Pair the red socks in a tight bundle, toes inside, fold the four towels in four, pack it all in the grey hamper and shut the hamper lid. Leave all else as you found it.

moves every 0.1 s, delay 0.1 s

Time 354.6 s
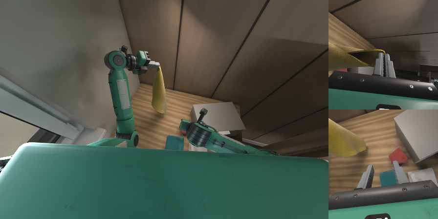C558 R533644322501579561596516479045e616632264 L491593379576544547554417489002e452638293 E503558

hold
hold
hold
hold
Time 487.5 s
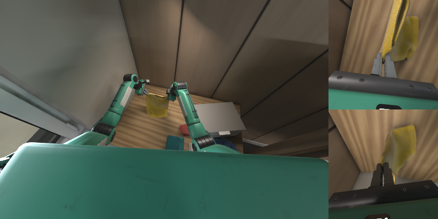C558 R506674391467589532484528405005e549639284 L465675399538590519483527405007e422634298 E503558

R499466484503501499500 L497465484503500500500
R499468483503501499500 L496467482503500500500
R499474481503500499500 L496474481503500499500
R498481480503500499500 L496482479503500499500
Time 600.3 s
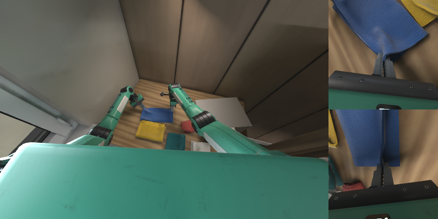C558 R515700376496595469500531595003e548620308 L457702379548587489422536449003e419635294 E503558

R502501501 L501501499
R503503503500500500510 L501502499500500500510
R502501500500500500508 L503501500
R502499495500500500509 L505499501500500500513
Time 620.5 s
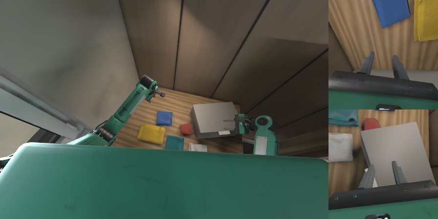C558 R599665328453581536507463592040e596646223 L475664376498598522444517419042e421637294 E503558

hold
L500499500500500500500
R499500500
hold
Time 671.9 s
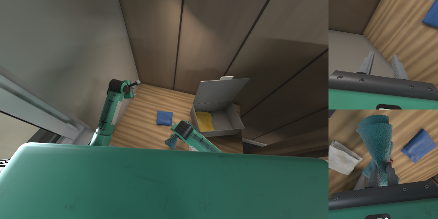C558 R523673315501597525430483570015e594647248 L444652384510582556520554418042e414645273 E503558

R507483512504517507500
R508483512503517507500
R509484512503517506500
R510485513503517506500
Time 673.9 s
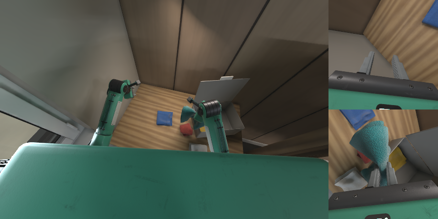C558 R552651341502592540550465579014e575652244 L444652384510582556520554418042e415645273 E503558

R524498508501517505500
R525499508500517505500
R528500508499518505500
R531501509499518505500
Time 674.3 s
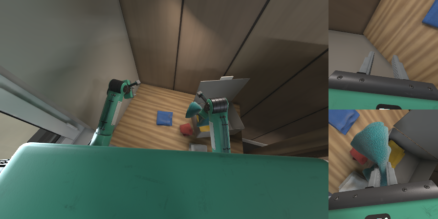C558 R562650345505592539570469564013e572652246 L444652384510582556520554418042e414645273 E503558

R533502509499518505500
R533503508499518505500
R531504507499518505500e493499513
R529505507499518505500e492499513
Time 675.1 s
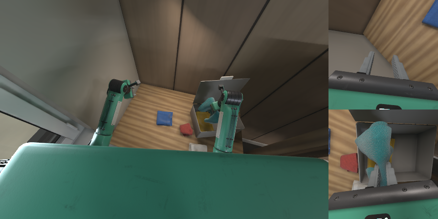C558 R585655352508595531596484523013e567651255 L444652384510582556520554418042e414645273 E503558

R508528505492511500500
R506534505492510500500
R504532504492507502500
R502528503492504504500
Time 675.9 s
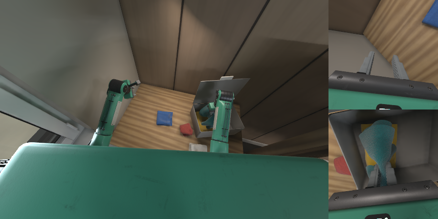C558 R589677356504600506599495510013e566649264 L444652384510582556520554418042e414645272 E503558

hold
hold
hold
hold
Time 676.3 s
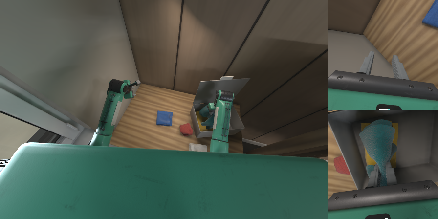C558 R589678356504600506599496510013e566649265 L444652384510582556520554418042e414645273 E503558

hold
hold
R500498499500501501500
hold
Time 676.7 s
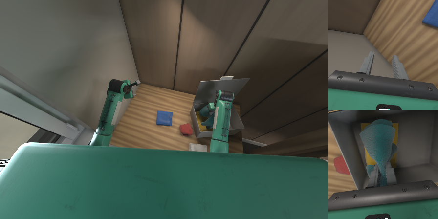C558 R589678356504600505599496510013e566648265 L444652384510582556520554418042e414645272 E503558

hold
R500499499500500501500
hold
hold
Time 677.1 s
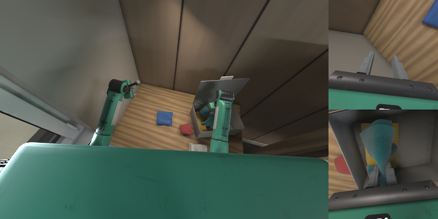C558 R589678356503600505599496510013e566648265 L444652384510582556520554418042e414645272 E503558

hold
hold
hold
hold
hold
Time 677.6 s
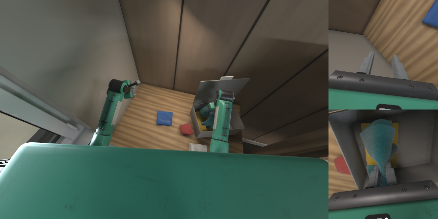C558 R589678356503600505599496510013e566648265 L444652384510582556520554418042e414645272 E503558

hold
R494505499498500507500
R488511499495500514500
R492514500495500515500
R500513500496500512500
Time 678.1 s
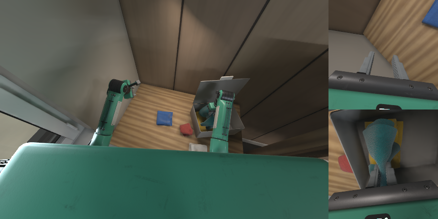C558 R587680356494600502599505510013e565648267 L444652384510582556520554418042e414645273 E503558

R510512500498500508500
R516512499499500506500
R520512500500500504500
R521512501500500503500
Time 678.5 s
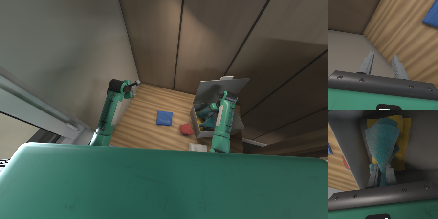C558 R589686356482598498598518510013e568647270 L444652384510582556520554418042e414645272 E503558

R522512501
R523512501
R523512501
R523512501501500499500
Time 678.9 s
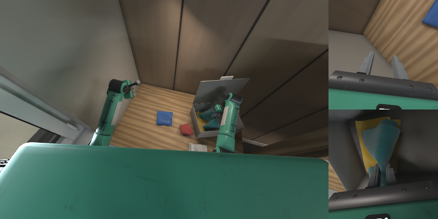C558 R598691357479598498597521510013e574645272 L444652384510582556520554418042e414645272 E503558

R523512501501500498500
R522512500500500497500
R522512500500500496500
R521513501501500495500
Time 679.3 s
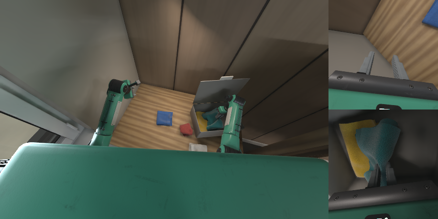C558 R608697358482598498598518510013e579644274 L444652384510582556520554418042e414645272 E503558

R520513501501500492500
R518514500501500489500
R517514500502500487500
R515514500502500487500e498501498
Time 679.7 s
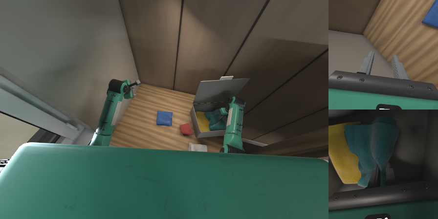C558 R616703359492600499599508510013e583643274 L444652384510582556520554418042e414645272 E503558

R509508500501500491500
R503502500
hold
hold
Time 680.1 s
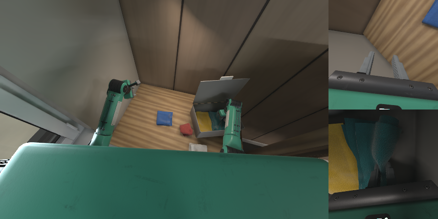C558 R620707359504600500599496510013e583644273 L444652384510582556520554418042e414645272 E503558

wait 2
R505505500501500494500
R510511501501500489500
R512513501501499487500
R512511501501499488500
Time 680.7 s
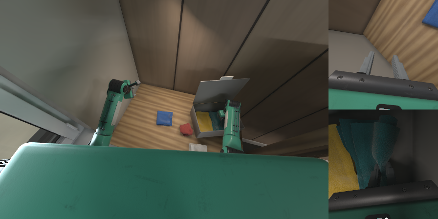C558 R623710360511599501599489509013e583644272 L444652384510582556520554418042e414645272 E503558

R511510500502500489500
R510509501502500489500
R509509500501500489500
R508508500501500490500
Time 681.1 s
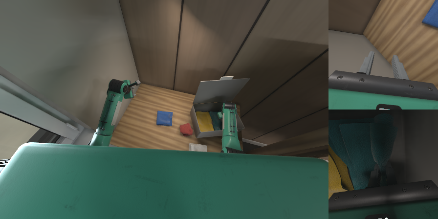C558 R627714361527596503596473509013e583644272 L444652384510582556520554418042e414645272 E503558

R507506500501500491500
R505503500501499492510
R503501500501499495504
R502501499500500497514
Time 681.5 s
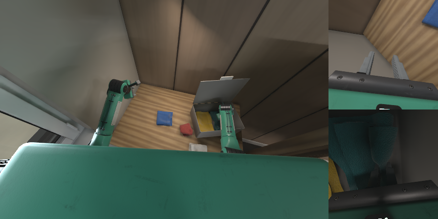C558 R630717361538592504592461509016e583644272 L444652384510582556520554418042e414645272 E503558

R501499499
R500498499500500500522
R499498498
R498498497
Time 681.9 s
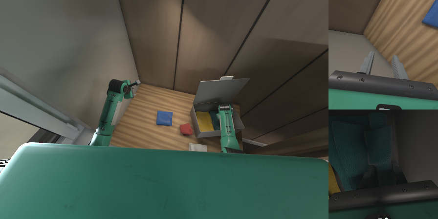C558 R631716362541591504591459509044e583644272 L444652384510582556520554418042e414645273 E503558

R497493498499500502500
R496488498499500504500
R495482498500500504500
R494477498500500504500
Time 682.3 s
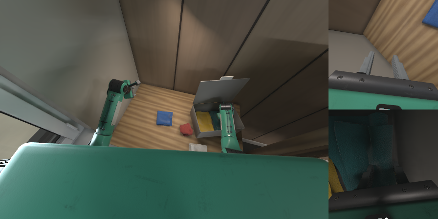C558 R630713361538592504592461509044e583644271 L444652384510582556520554418042e414645272 E503558

R493474498499500505500
R493473499499500506500
R493472499499501507500
R493470498499501507500
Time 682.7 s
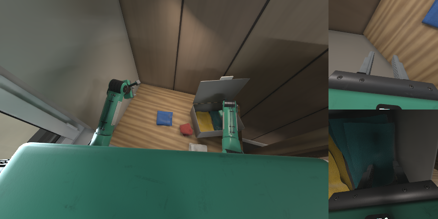C558 R628704361532595503594468510044e583645269 L444652384510582556520554418042e414645273 E503558

R493467497499500507500
R493468497500500507500
R496478497
hold
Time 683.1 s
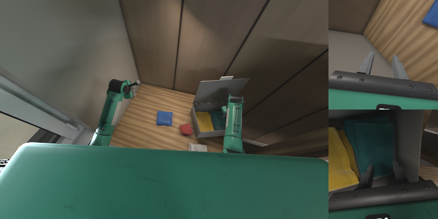C558 R625691360522597502597478510044e583645270 L444652384510582556520554418042e414645272 E503558

hold
hold
R495488493499500502509
R490477486499500504518
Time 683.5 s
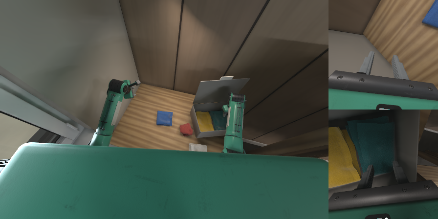C558 R625689360521598502597479509044e583645270 L444652384510582556520554418042e414645272 E503558

R488471482500500505500
R488474482500500505500
R493484488
R497494496
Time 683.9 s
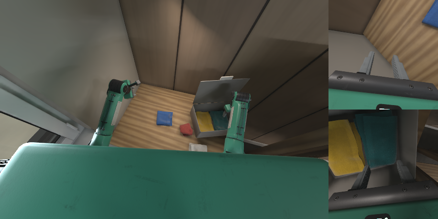C558 R620679354515599502598485510062e582646266 L444652384510582556520554418042e414645272 E503558

hold
hold
R490492483503502503500
R479485467506503507500
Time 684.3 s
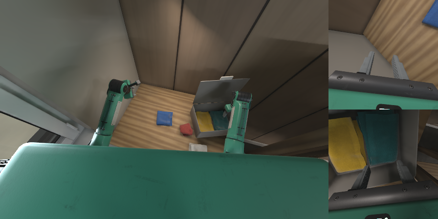C558 R620678353514599502599486510062e582646266 L444652384510582556520554418042e414645272 E503558

R473484457508504508500e472513464
R473487458508504508500
R473493460508504508500
R473497462507504508500
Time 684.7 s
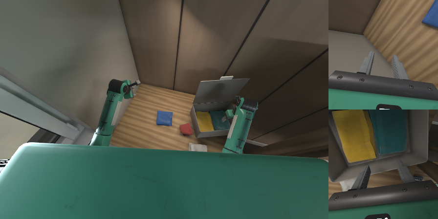C558 R610672339504599511600495504062e572651253 L444651384510582556520554418042e414645273 E503558

R473500461504504507500
R473503460501503505500
R472509460499503504500
R472514460498503504500
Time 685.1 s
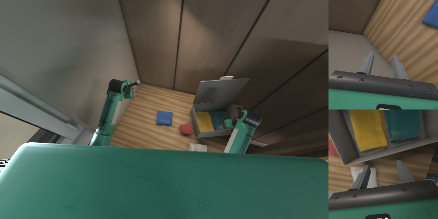C558 R600672322496598518600504499062e560653236 L444652384510582556520554418042e414645273 E503558

R473518462497502505500e470495467
R474521464497502505500e473493468
R476523468496502504500e488493465
R478526471496502504500e496492466
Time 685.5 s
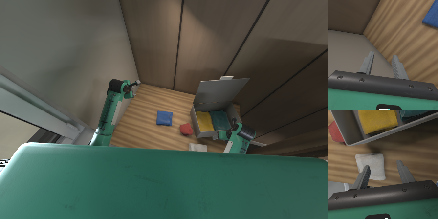C558 R589679307490598515599510495062e549650221 L444652385510582556520554418042e414645273 E503558

R480530474495502505500e503493469
R482534477495502505500e506494474
R486534482495501504500e505496484
R489532487495501504500
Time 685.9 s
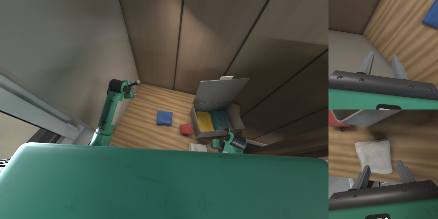C558 R580692297485599508598516491062e549647208 L444652385510582556520554418042e414645273 E503558

R492529491497501503500
R495526493498500502500
R497522495499500502500
R498519497
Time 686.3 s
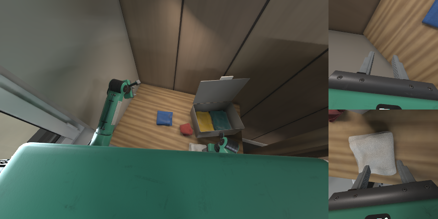C558 R576704292481598503597519489062e549647206 L444652385510582556520554418042e415645273 E503558

R499512498
hold
hold
hold
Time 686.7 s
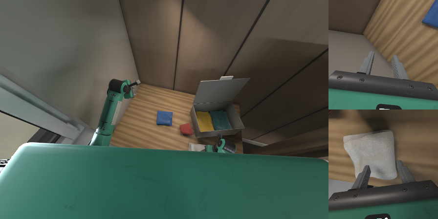C558 R576710292480598503597521489062e549647206 L444652385510582556520554418042e414645273 E503558

R501508500
R502517502
R502520502
R501517501
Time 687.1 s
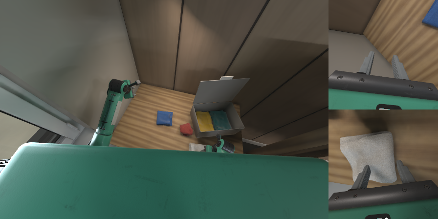C558 R576714293480598503597521489062e549647207 L444652385510582556520554418042e415645273 E503558

R500513500500499500500
R500511499
R500509499500500500500
R500506499
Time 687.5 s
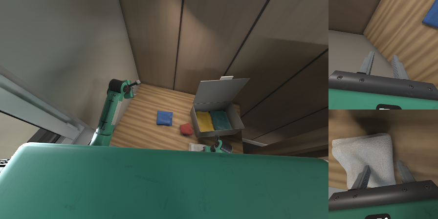C558 R576720293479598502597521490062e550648208 L444652385510582556520554418042e415645273 E503558

R500503500
hold
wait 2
R500501499
R499502499500500500493
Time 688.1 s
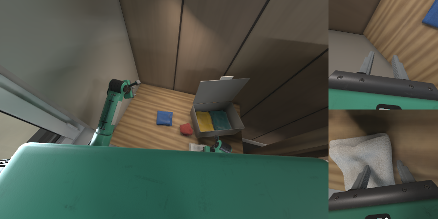C558 R576721293479598503597521489062e550648208 L444652385510582556520554418042e415645273 E503558

R498502499
R497502500500500500488
R497501500
R497501499500500500490
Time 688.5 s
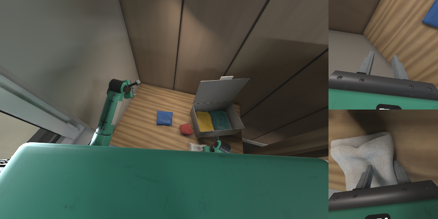C558 R576722293479598503597521489049e550648209 L444652385510582556520554418042e415645273 E503558

R496502499500500500490
R497502499500500499494
R496502499
R497502499500500500490
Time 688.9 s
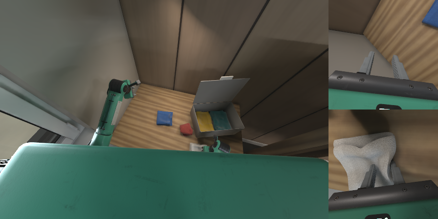C558 R574722294479598503597521490034e550648208 L444652385510582556520554418042e415645273 E503558

R496503499
R496503499500500500494
R496503499
R496504499499500500490
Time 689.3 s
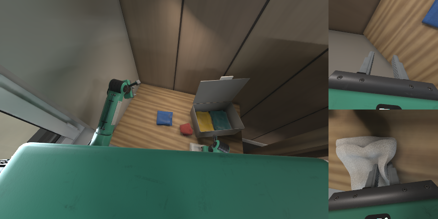C558 R573721294479598503597521490021e549647208 L444652385510582556520554418042e415645273 E503558

R495505499499500500490
R495506498500500500493e493500502
R495506498500500500493e493499502
R496506498500501500495e496500502
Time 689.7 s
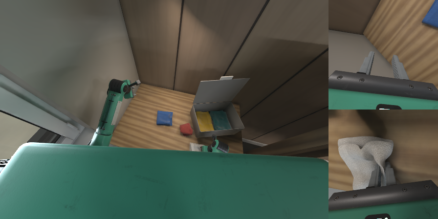C558 R572721294479598503597521490011e548647209 L444652385510582556520554418042e415645274 E503558

R496506499499500500495
R497505499500500500495
R497501499
R496495499
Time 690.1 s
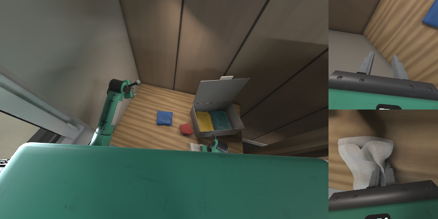C558 R571721294480598502597520489010e547647209 L444652385510582556520554418042e415645274 E503558

R495488499
R495483500e505498494
R494479500e512499492
R494478500e509499494
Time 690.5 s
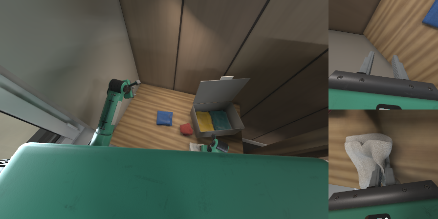C558 R570716294480598503597520489009e546647207 L444652385510582556520554418042e415645273 E503558

R496485499e503500498
hold
hold
hold
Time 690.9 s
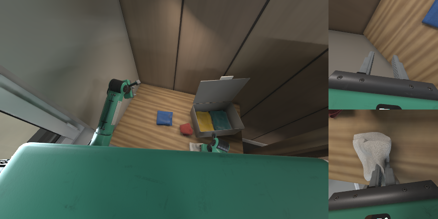C558 R568711294480598503597520489009e549646205 L444651385510582556520554418042e415645273 E503558

hold
hold
hold
R500500499
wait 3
R499487500503500499500
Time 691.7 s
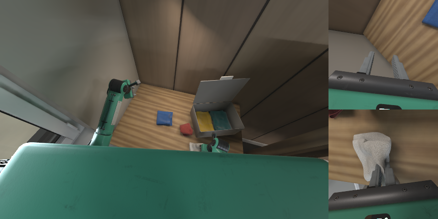C558 R568711294480598503597520489009e548646205 L444651385510582556520554418042e415645273 E503558

R497475502505500498500
R497468503507500498500
R498467504507499498500
R500464506508499497500
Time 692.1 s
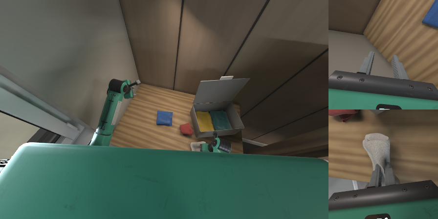C558 R567701295482598510598518491009e547645202 L444651385510582556520554418042e415645273 E503558

R502462508508499496500
R504460511509499495500
R506458515510499495500e499500502
R507458518510498495500e501502507
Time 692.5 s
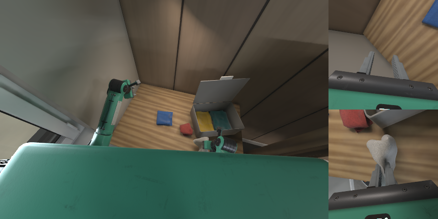C558 R568685299488597521599513494009e546644199 L444651385510582556520554418042e415645273 E503558

R509459520510498495500e505505512
R510462523509498495500
R511465525507498495500
R513467529505498495500
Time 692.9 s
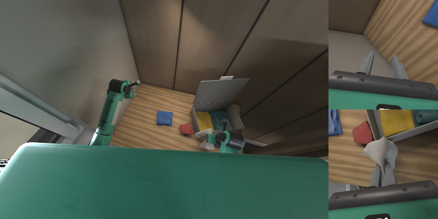C558 R571669308494594534600507498009e548646204 L444652385510582556520554418042e415645273 E503558

R515468532504498496500
R516472534504498496500
R517479535503498496500
R518489535501498496500
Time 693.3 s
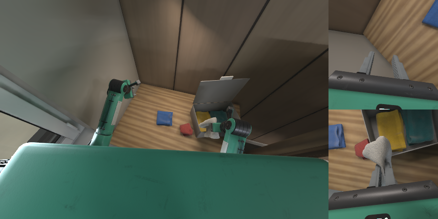C558 R577657322498592539600502500009e555651220 L444652385510582556520554418042e414645273 E503558

R520496535500498497500
R522501536498497498500
R523503536497497498500e520500544
R522504535497497498500
